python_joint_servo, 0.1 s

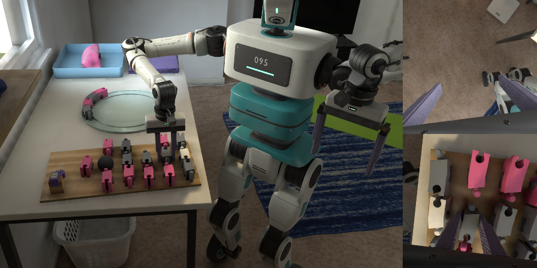R joints 75 56 -90 124 -104 84 19, 358 -215 34, 0 0 -100, 76 -65 0, 38. L joints 2 119 15 122 123 -89 35, 319 353 276, 0 0 -100, 0 -100 0, 128. Torso joints 372. Base. Camera 1151 555 821, -67 -52 -53, -63 78 3
right.servo_j([1.300, 0.978, -1.564, 2.166, -1.814, 1.474, 0.333])
right.gripper.move(0.038)
left.servo_j([0.042, 2.070, 0.269, 2.127, 2.154, -1.550, 0.609])
left.gripper.move(0.128)
torso.move(0.372)
base.move(0.000, 0.000, 0.000)

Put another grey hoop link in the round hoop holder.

right.servo_j([1.350, 0.985, -1.553, 2.185, -1.763, 1.503, 0.338])
right.gripper.move(0.000)
left.servo_j([0.041, 2.066, 0.264, 2.132, 2.148, -1.546, 0.611])
torso.move(0.374)
